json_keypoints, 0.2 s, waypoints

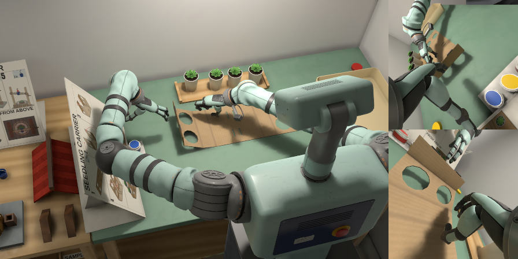R 570 105 33, 13 23 -96, 46 85 27, 23, tips 13 15 91, 13 64 91, 5 37 62. L 527 330 109, 0 22 -98, 2 98 22, 81, tips 13 31 90, 18 -110 90, 3 -109 91. Base. Camera -426 414 1363, 57 -15 -81, -24 -97 1
{"right": {"points": [554.7, 76.7, 149.1, 560.5, 86.6, 27.7, 580.4, 123.0, 39.2], "thumb": [13.4, 14.9, 90.9], "index": [13.4, 64.3, 91.3], "middle": [5.0, 36.7, 62.2]}, "left": {"points": [526.9, 303.8, 225.5, 528.1, 379.3, 119.6, 526.2, 281.2, 97.4], "thumb": [12.7, 30.6, 89.8], "index": [17.8, -109.8, 90.3], "middle": [3.0, -109.1, 91.4]}, "base": [0.0, 0.0, 0.000]}

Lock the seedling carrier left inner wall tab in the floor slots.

{"right": {"points": [553.0, 44.2, 148.6, 546.1, 27.0, 28.1, 563.3, 66.3, 29.2], "thumb": [13.4, 14.7, 90.9], "index": [13.2, 64.5, 91.3], "middle": [5.0, 36.8, 62.2]}, "left": {"points": [525.9, 294.8, 217.3, 527.1, 371.4, 112.1, 525.7, 273.5, 89.0], "thumb": [12.8, 19.6, 98.7], "index": [18.0, -95.5, 100.7], "middle": [3.0, -98.4, 100.3]}, "base": [0.1, -0.1, 0.000]}
